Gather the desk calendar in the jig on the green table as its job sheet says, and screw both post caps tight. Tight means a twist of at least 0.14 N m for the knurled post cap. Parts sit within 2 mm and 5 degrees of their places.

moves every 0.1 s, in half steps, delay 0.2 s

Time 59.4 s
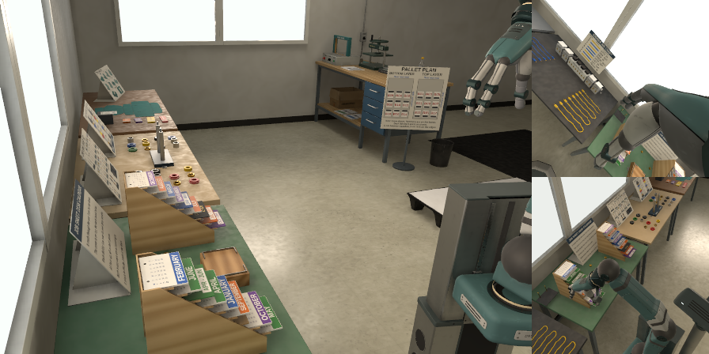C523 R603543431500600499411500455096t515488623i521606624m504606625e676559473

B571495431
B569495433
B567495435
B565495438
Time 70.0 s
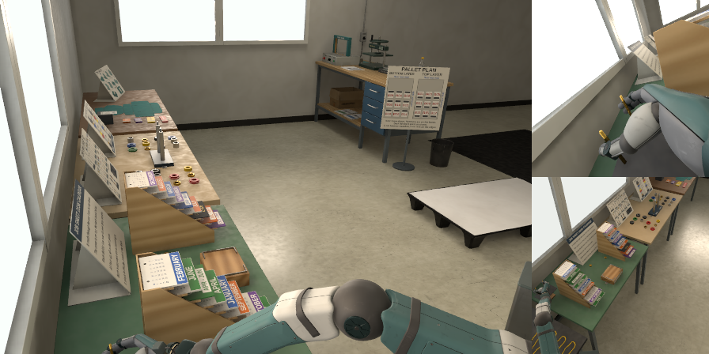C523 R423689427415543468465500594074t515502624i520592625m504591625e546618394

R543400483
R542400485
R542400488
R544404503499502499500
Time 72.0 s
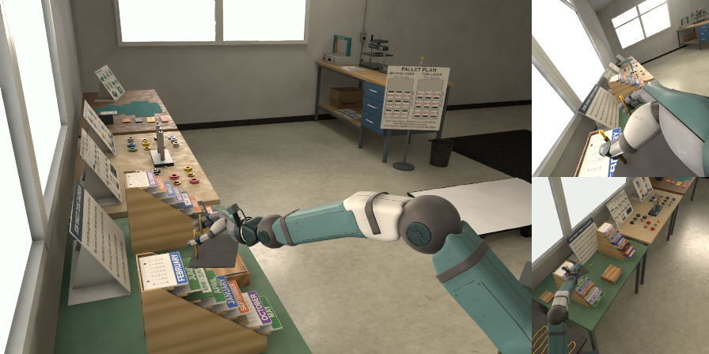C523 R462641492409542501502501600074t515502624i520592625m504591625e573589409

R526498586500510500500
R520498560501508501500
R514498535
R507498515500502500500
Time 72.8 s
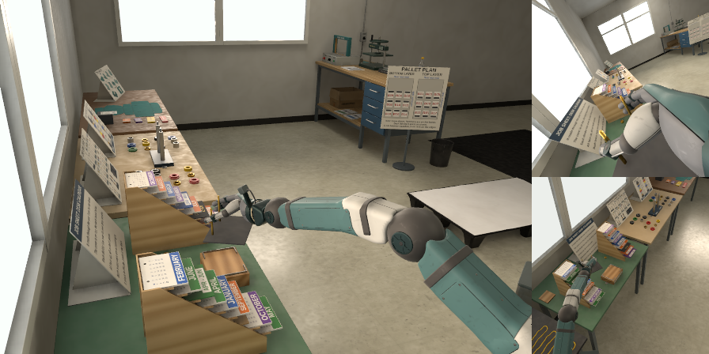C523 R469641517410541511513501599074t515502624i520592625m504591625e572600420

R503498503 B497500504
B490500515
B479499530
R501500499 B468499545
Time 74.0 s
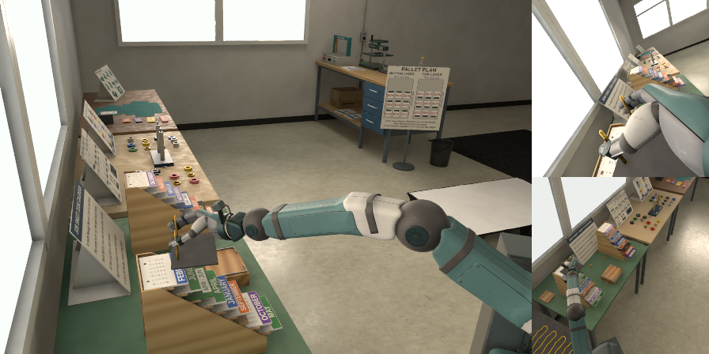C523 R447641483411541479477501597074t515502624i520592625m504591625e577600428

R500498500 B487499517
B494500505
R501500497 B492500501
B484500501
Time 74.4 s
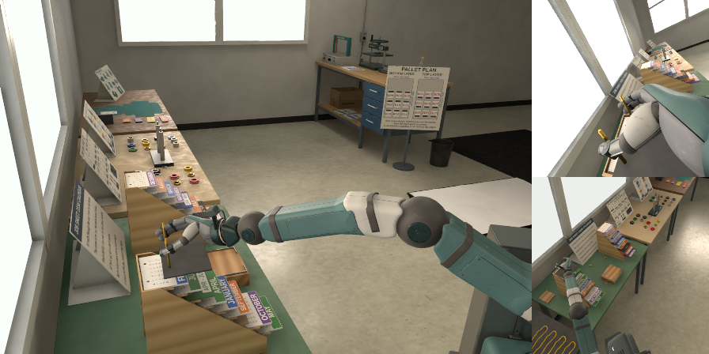C523 R443641476413541472469501595074t516502624i522592625m504591625e579600432

B473500502
B464500501
B457500501
B450500502
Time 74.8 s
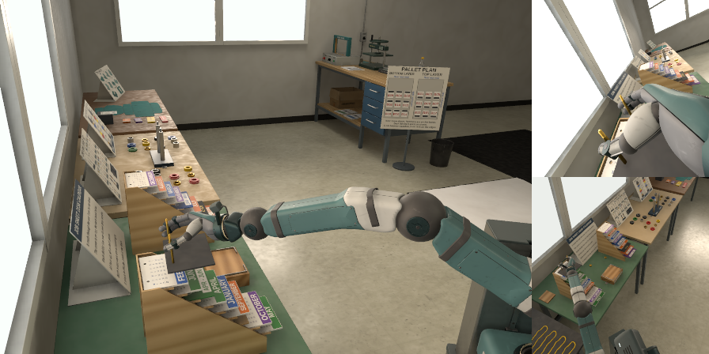C523 R445641483413541471469501595074t516502624i522592625m504590625e580600438

B444500503
B438500503
Rt501533497 B435500503
B432500503
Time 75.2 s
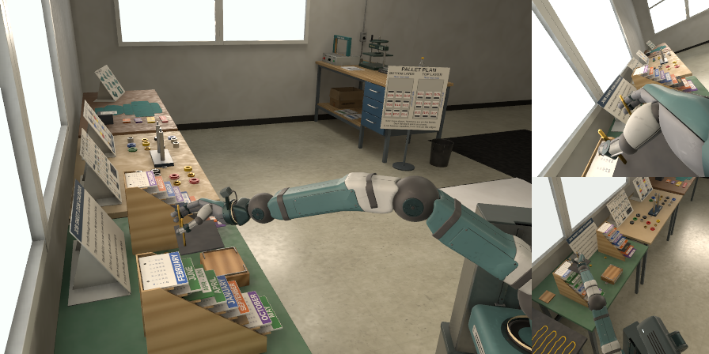C523 R448641501414541471468501595074t516502624i522592625m504590625e584600459

R500498500 B431499504
B431499504
B433500502
B436500501
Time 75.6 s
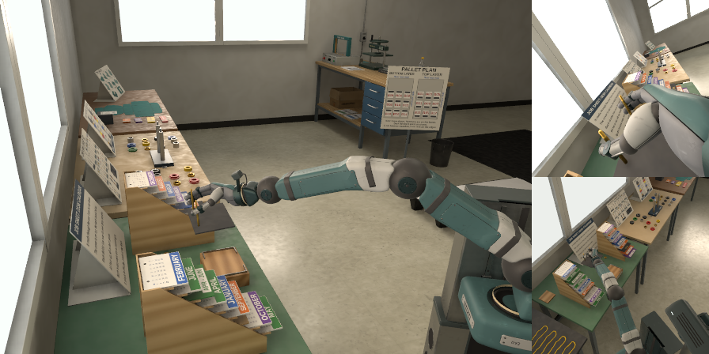C523 R453641531414541469467501594074t515502624i522592625m504591625e589600487

B440500503
B445500503
B451500503
B458500503
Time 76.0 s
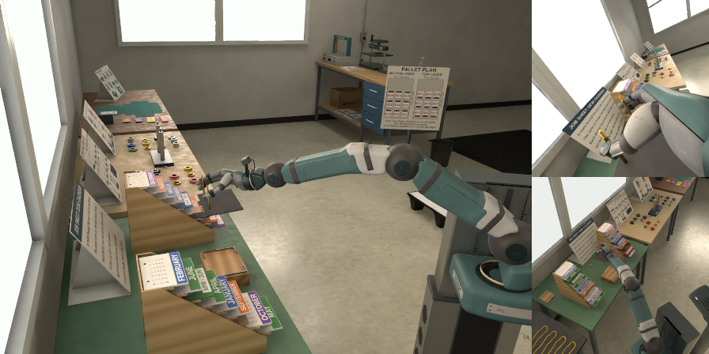C523 R458641557414541469466501594074t515503624i522592625m504591625e594600514

B466500502
B475500501
B484500501
B493500500
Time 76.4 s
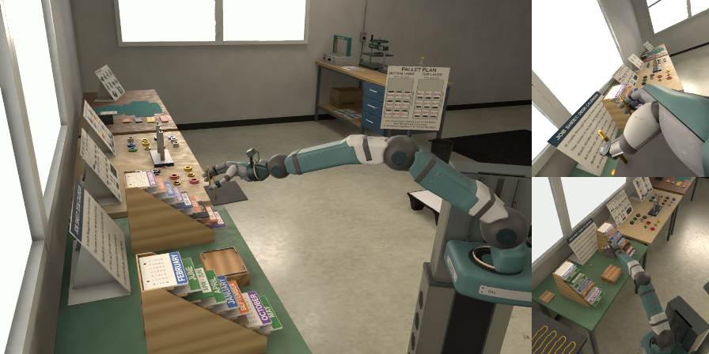C523 R460641573414541468466501594074t515503624i522592625m504591625e597600532

hold
hold
hold
hold
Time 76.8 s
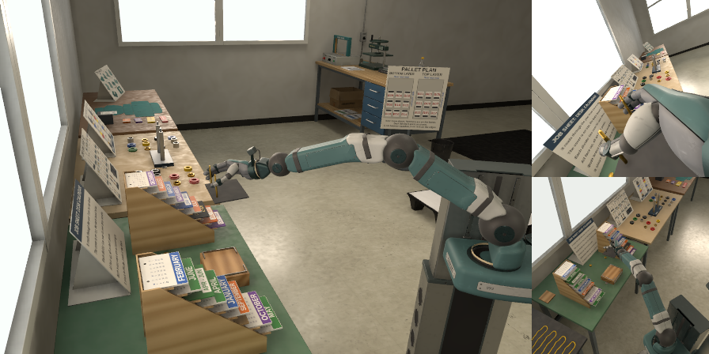C523 R460641575414541468466501594074t515503624i522592625m504591625e597600537

hold
hold
R499530498501500502500t503532497i499479500
R496562495
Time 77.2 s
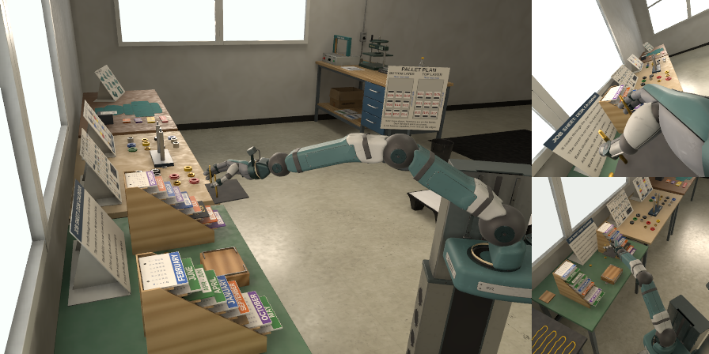C523 R460641575414541468466501594074t515503624i522592625m504591625e597600537

R496588493501500504500
R496598493502500506500
R496602493502500506500
R495604491500500506500
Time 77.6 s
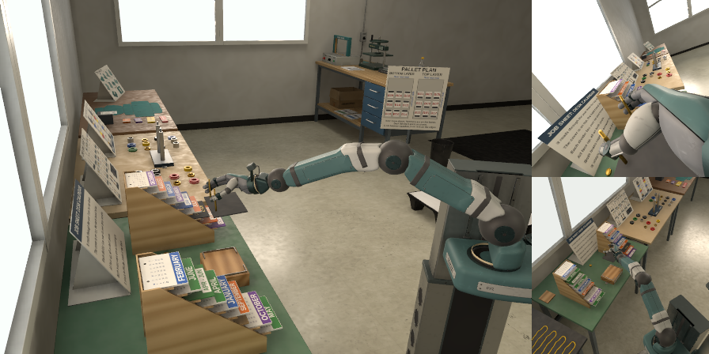C523 R460652574414540468465500594073t515502624i521591625m504590625e595605537

R495604491500500506500
R496602493502498506500
R497592492502500506500
R498578494
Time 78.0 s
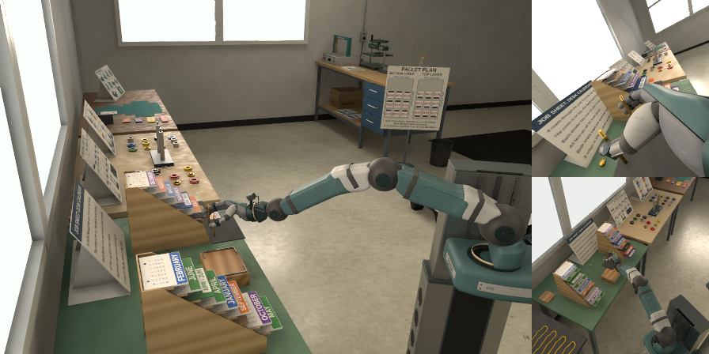C523 R458678572412535468465497594073t515502624i521591625m504590625e589618538

R499554496501500502500
R499530498501500502500
R500512500
hold
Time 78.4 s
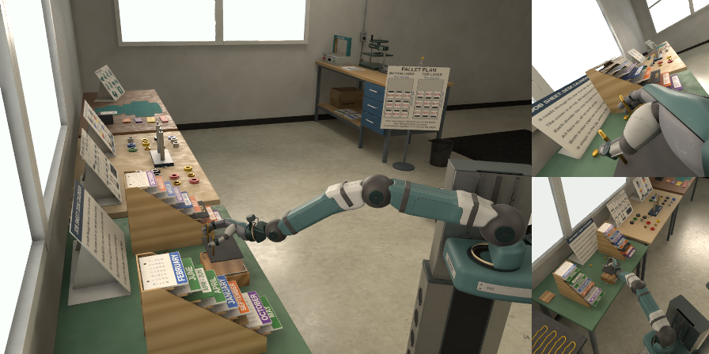C523 R458693571412533468464496593073t515502624i521591625m504590625e586631538

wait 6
R501498502
hold
hold
hold
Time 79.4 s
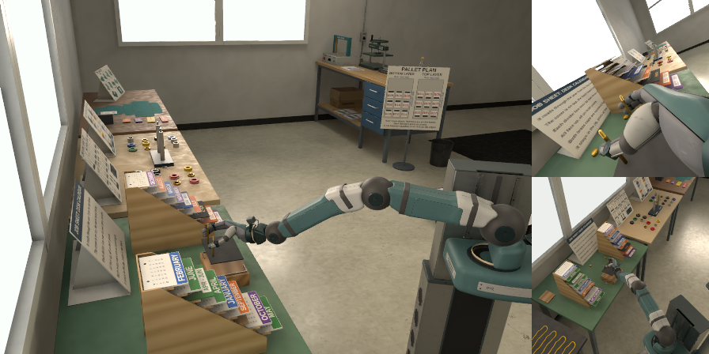C523 R458694571411533468464496593073t515502624i521591625m504590625e586633539

B498500500
B493500500
B490500500
hold
hold
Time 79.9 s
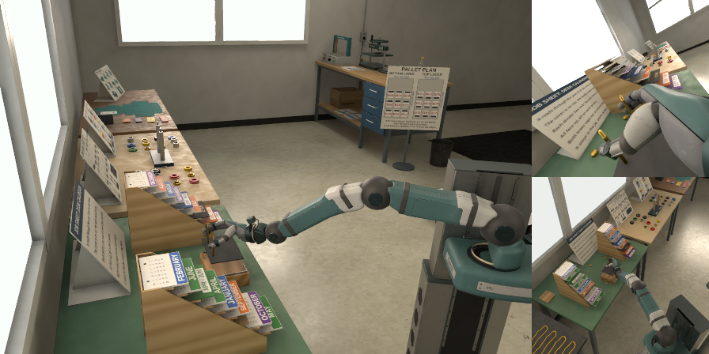C523 R458693572411533468464495593073t515502624i521591625m504590625e586633540

hold
hold
hold
hold
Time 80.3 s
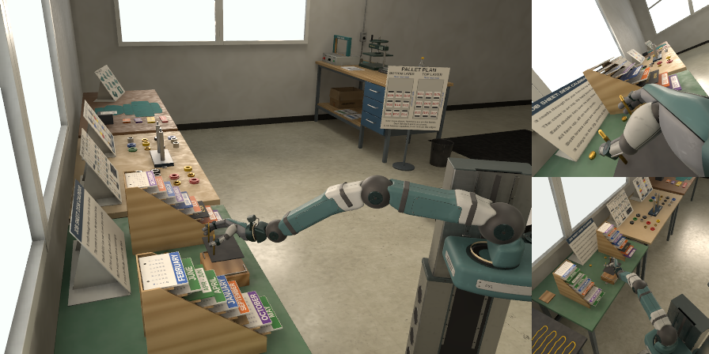C523 R458693574411533468464496593073t515502624i521591625m504590625e586633541

hold
R502514495499500503500
R505528490498500507500
R504532488498500507500
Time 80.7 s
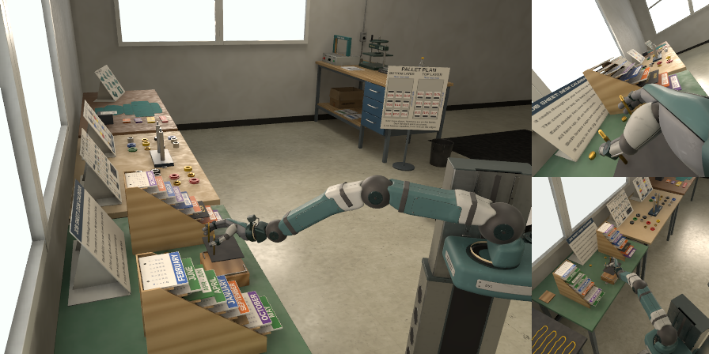C523 R458693574411533468464496593073t515502624i521591625m504590625e586633541

R503528490
R501520496499500503500
R501516497
R500508500
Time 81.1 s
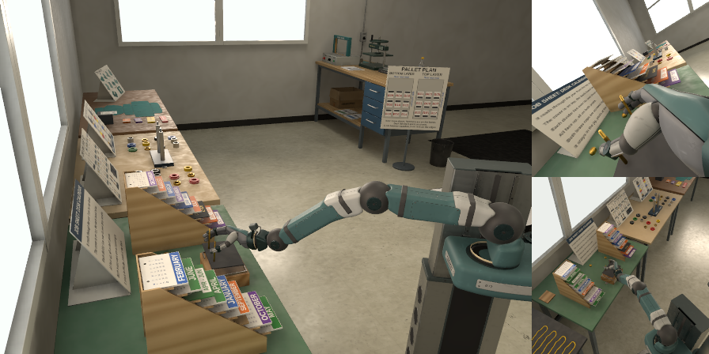C523 R459699572410529467464495593073t515502624i521591625m504590625e586638541

hold
hold
hold
hold
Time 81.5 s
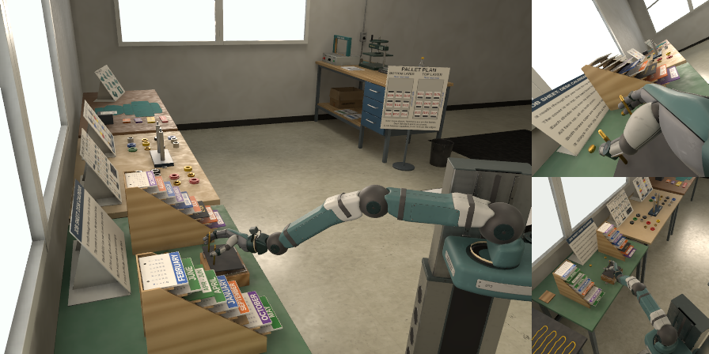C523 R459702572410528467464496593073t515502624i521591625m504590625e586641541

R502504499
R503510501t501532497m501491499
R503510501
R500508500
R501504497
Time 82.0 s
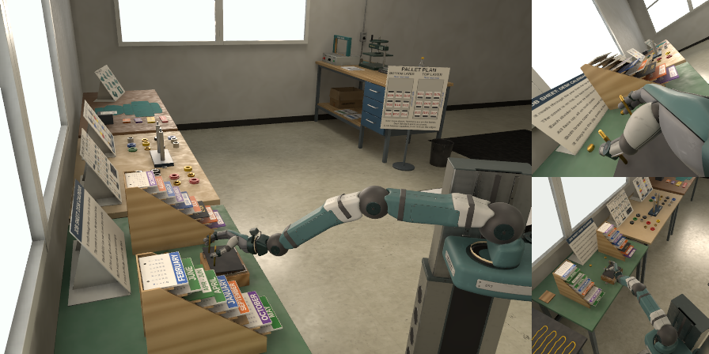C523 R459703572410528467464496593073t515502624i521591625m504590625e586642541

R502502495
R502500493
R502500495t504532498
R502500499497500499500
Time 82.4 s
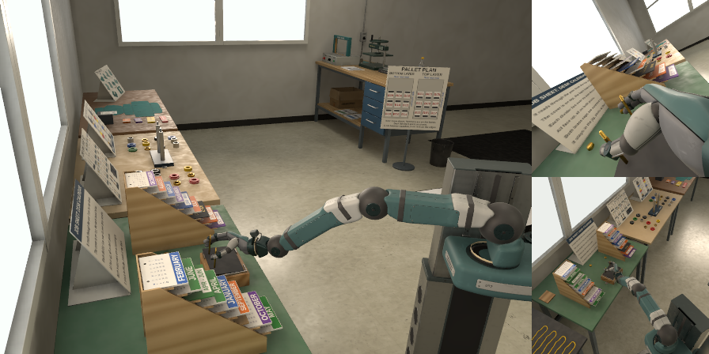C523 R459704571410528467464495593073t514502624i521591625m505590625e586642541

R501502502
R499502504496502499500
R502502506496502499500
R504502507497502499500
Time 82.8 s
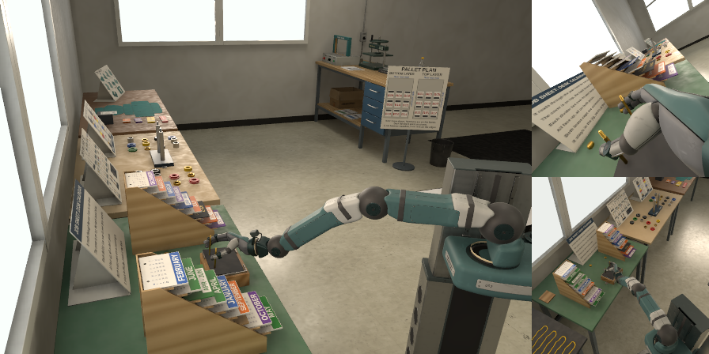C523 R459705571410528466464497593073t515502624i521591625m505590625e586642540

R506500506
R506500504499500498500
R503502503499500496500
R501506502501500496500
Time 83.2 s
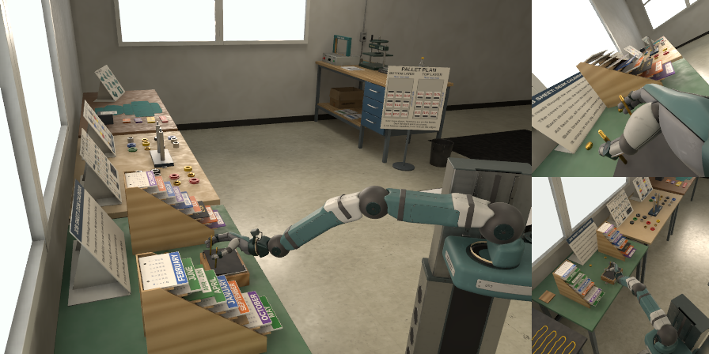C523 R460705572410528467465499594074t515502624i521591625m505590625e586642541

R500508500502500493500
R498506501502498493500
R498506501502498495500
R498504501502500495500
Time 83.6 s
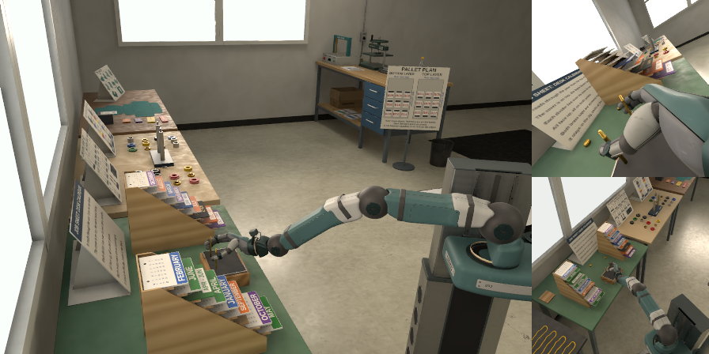C523 R460706572411532466465500593073t515502624i521591625m505590625e586642541

R496502501
R498500501501500497500
hold
hold
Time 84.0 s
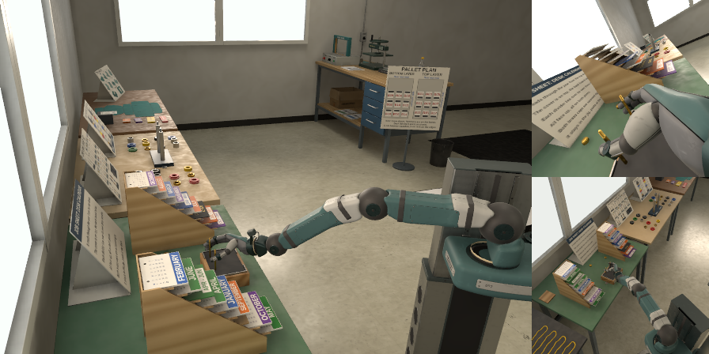C523 R459707572412534466464500593073t516502624i521591625m505590625e586643541

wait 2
Rt501517500i499490501m500496500
Rt499500500i500500501m500499500
Rt500498500i500502500m500502500
Rt500497500i500503500m500504500
Rt500491500i500508500m500510500
Rt500486498i500511499m500516500
Rt500490498i500509498m500512500
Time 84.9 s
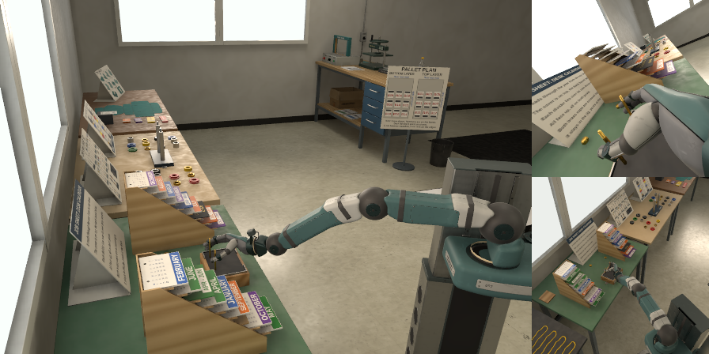C523 R459707572413535466464500593080t516498624i521595625m505592625e586643541

Rt500497499i500504499
Ri500501500m500501500
hold
hold
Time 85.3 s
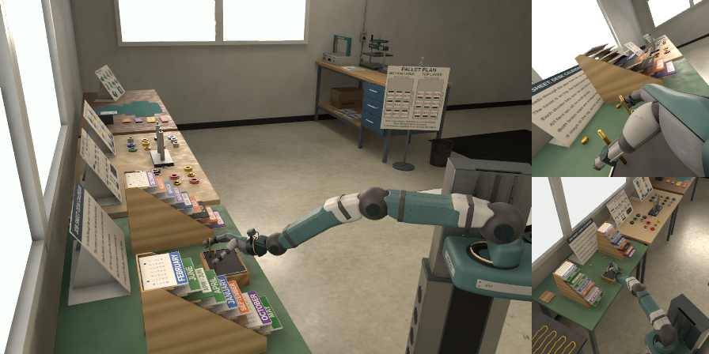C523 R459707572413535466464500593096t516487622i521607624m505607625e586643541

hold
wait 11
R520494508500502500500
R537486515500504500500
R541480516
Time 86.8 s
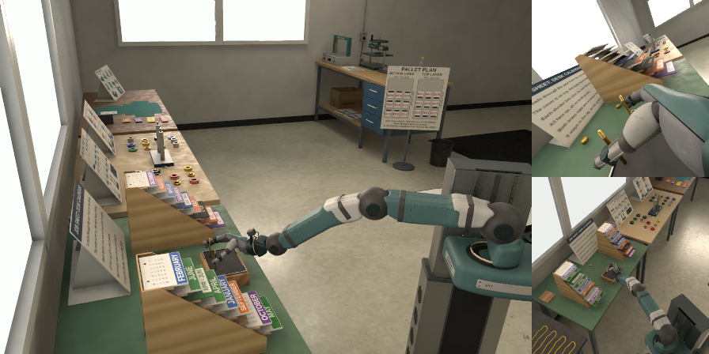C523 R459707572413535466464500593096t516487623i521606624m505607625e586643541

R535484511500504500500
R521492506
hold
R499500498500500500500
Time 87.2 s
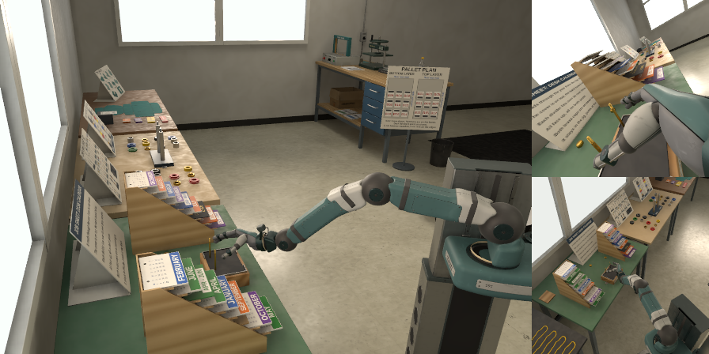C523 R467704575412535469466500594096t516487623i521606624m505607625e587632543

hold
hold
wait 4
R527488497487504498500t499509502i500496501m499495500
R559476493473510494500t499518502i500488501m499488500
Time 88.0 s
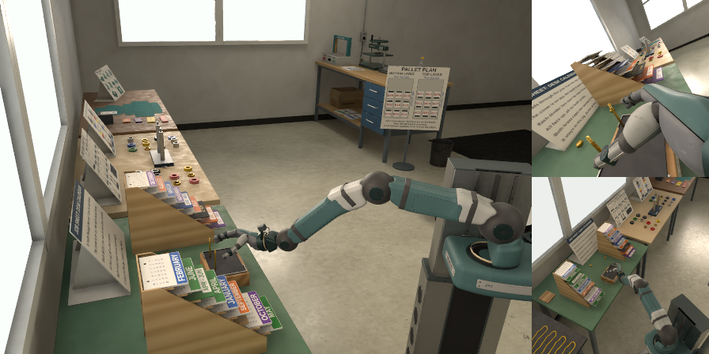C523 R468704575412535469466500594096t516487623i521606624m505607625e587631543

R581464489464514493500i500486501m500488500
R593462487459516493500t500512500i500488500m500488500
R596462484457518491500t500510500i500489500m500488500
R597460482458520489500t500511500i500488500m500488500
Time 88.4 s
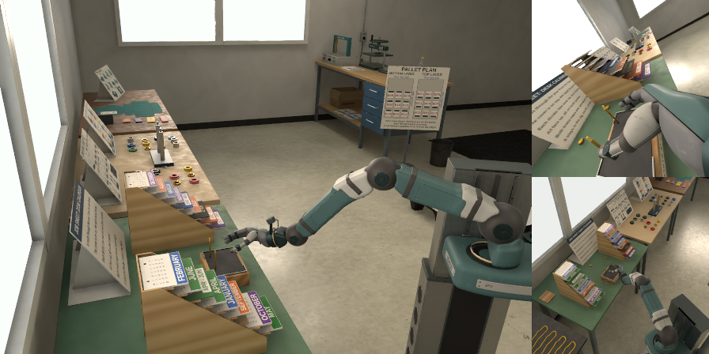C523 R478699574411532468473517595078t515502625i521594626m504596625e591616542

R597458482458522489500t500512500i500488500m500488500
R598460484459524491500t500510500i500488500m500488500
R598460484461524490500t500509500i500488500m500488500
R597460482461526490500t500509500i500487500m500488500
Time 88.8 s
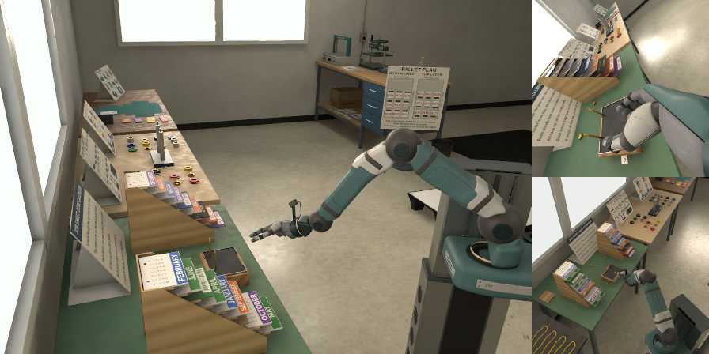C523 R497692571408529472486544589055t515513625i521582626m504584625e602594540

R597458482461528490500t500510500i500489500m500488500
R595458482462528488500t500504500i500494500m500495500
R595458482464530487500t500505500i500497500m500495500
R597458482465532489500t501503499i500497499m500499499
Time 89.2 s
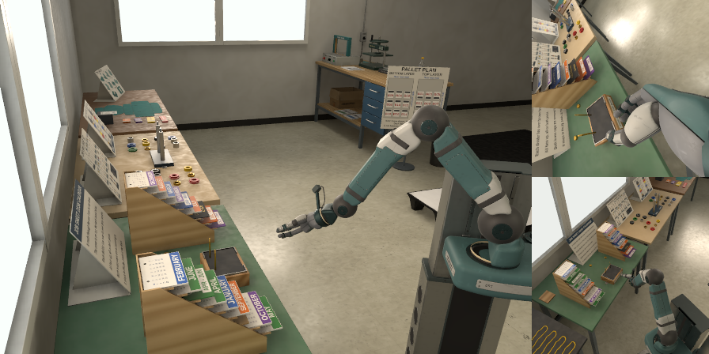C523 R521682568405527483508571570024t515526625i521565626m504567625e617577535

R597458482466534488500t501513496i500491497m500495498
R596458484466534488500t501506498i500497499m500498499
R596458484468536488500t501510497i500495498m500496499
R595458482470536487500t501513495i499493497m500496498
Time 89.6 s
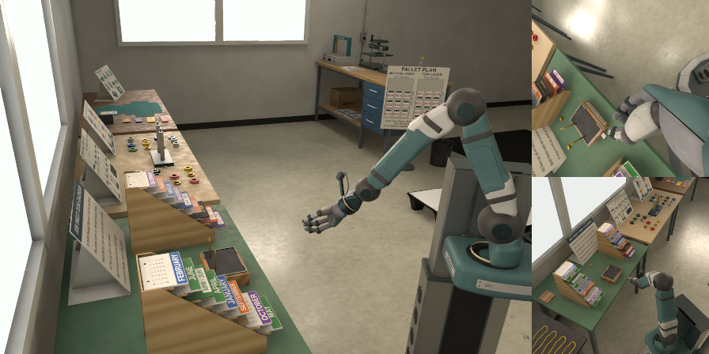C523 R542673565405532498528585544012t515533624i521559624m504562624e636565528

R595458482470538487500t501511496m500496499
R593458483472540486500t499490504i500508503m500503502
R586462485475536488500
R572466488479532488500
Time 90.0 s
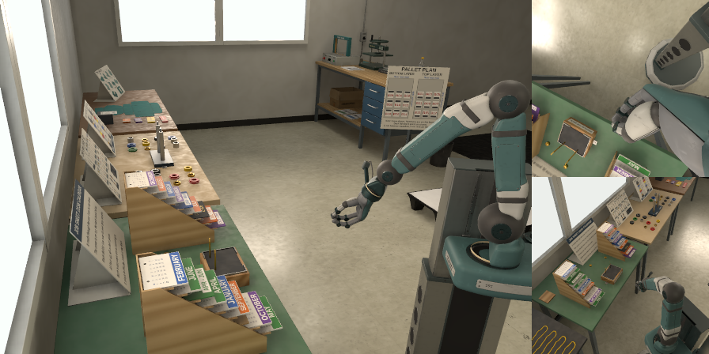C523 R563664562410541515543589514000t516544620i520554623m504557623e657558519

R551476493486524490500
R528486497492514494500
R512494498
hold
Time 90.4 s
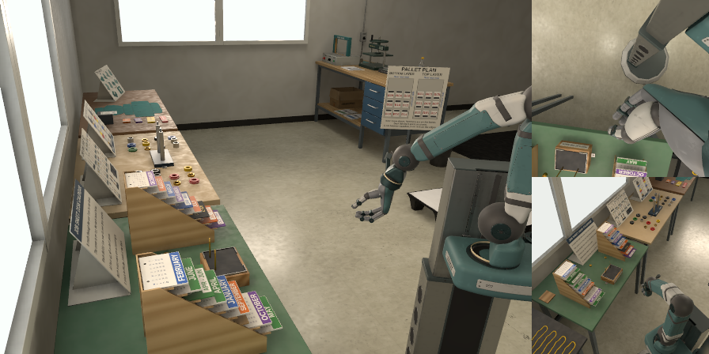C523 R579657560419551528551586490014t515533625i521562626m504561625e673558512

hold
hold
hold
B499500502
B498500508
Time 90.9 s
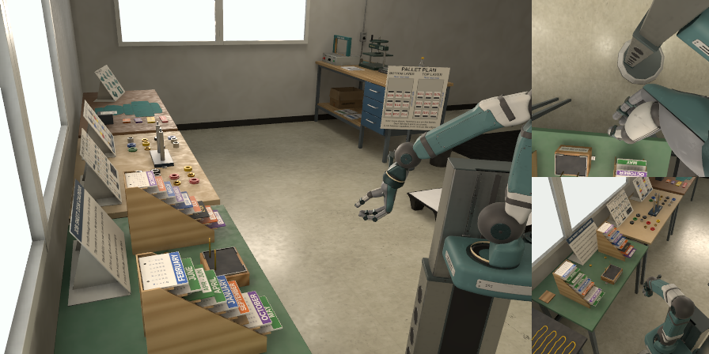C523 R581656560420553530551585487014t515532625i521562626m504561625e674558511

B496500516
B493500525
B491500534
B489500542
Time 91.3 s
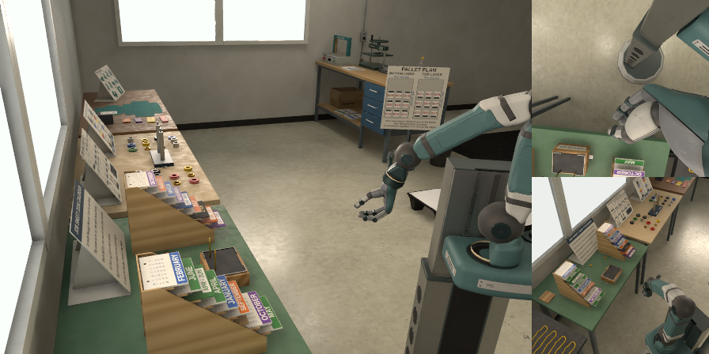C523 R580656558419553527552585489014t515532625i521562626m504561625e675558512

B487499549
B485499556
R500500500 B483499562
B482499567
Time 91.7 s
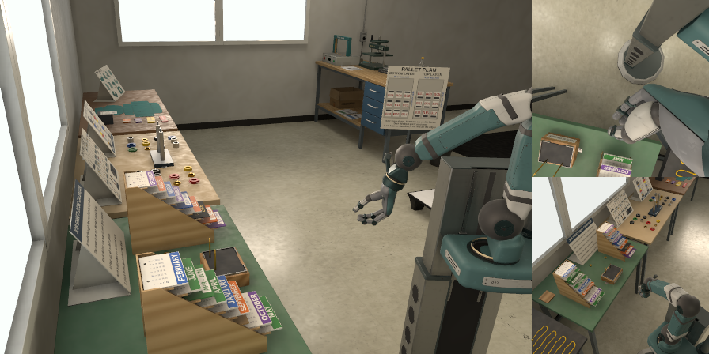C523 R578656551416553516553585496014t515532625i521562626m504561625e678558518

B480499572
B479499575
B479498579
B479498581
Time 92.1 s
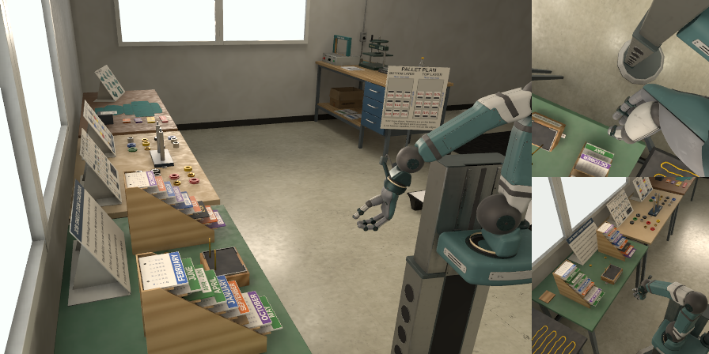C523 R576656540415552498552585507014t515532625i521562626m504561625e680558528

B478498581
R498500498 B478498580
B478498580
B478498578
